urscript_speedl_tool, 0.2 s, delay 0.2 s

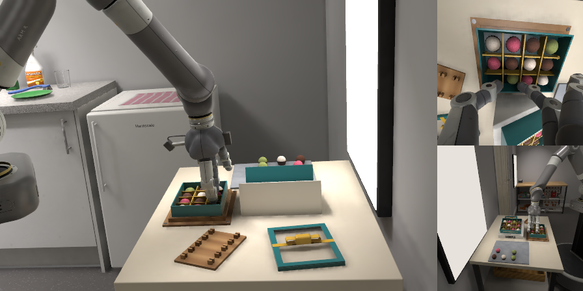R -52 453 1155, 7 99 7, 11 -8 99, 30, tips 0 -28 176, 30 119 162, 0 25 178, -30 121 160. Base. Camera 515, -2 28 96, 100 9 0

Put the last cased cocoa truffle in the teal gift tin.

speedl(in_tool([-0.062, 0.154, -0.041, 0.00, 0.13, 0.73]), a=5)
rq_move(188)
set_thumb([0.000, 0.000, 0.000])
set_index([0.000, 0.002, -0.006])
set_middle([0.000, 0.000, 0.000])
set_ring([0.000, 0.000, 0.000])
set_base([0.000, 0.000, 0.00])
